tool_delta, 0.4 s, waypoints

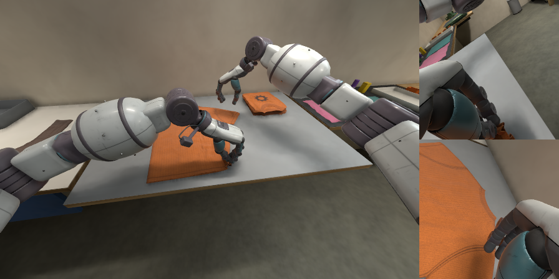R 95 331 673, 6 100 -2, -86 6 51, 47, tips 21 24 153, 30 91 155, 6 91 154. L 71 386 331, 13 99 2, -98 13 -14, 0, tips 21 -54 152, 31 -65 154, 6 -66 154. Base. Head -8 42. Camera 1228, 0 67 74, 100 0 0

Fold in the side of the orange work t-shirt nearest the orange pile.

R487490508499500537501t500500500i500500500m500500500 L500500500t503481492i498514494m501507497 B500500500 E500500
